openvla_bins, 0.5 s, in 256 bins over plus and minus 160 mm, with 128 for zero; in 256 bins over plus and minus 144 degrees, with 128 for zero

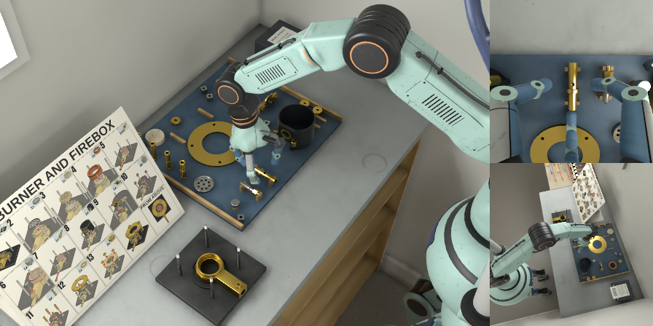R 33 12 1520, 21 72 66, -91 39 -14, 65, tips 0 -41 143, 35 20 143, -35 20 143. Base. Camera 1229, 0 -62 -78

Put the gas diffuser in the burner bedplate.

135 131 126 128 128 128 118 128 128 128 128 128 128 128 128 128 128 128 128
